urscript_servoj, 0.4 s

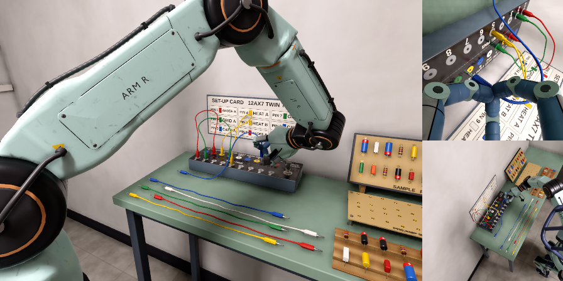R joints 21 41 88 74 70 -130, 588 1 136, 35 80 -48, 25 42 87, 0, tips 0 -7 130, 10 2 133, -6 3 133. Torso joints 231. Base. Camera -66 -344 428, 71 61 -34, 64 -76 -3
servoj([0.3634, 0.7108, 1.5301, 1.2902, 1.2183, -2.2724])
rq_move(255)
set_thumb([0.000, -0.007, 0.130])
set_index([0.010, 0.002, 0.133])
set_middle([-0.006, 0.003, 0.133])
set_torso([0.231])
set_base([0.000, 0.000, 0.0000])

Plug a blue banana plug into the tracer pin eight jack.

servoj([0.3610, 0.7221, 1.5307, 1.2974, 1.2117, -2.2853])
set_thumb([0.000, -0.001, 0.126])
set_index([-0.006, -0.003, 0.121])
set_middle([0.009, -0.005, 0.121])
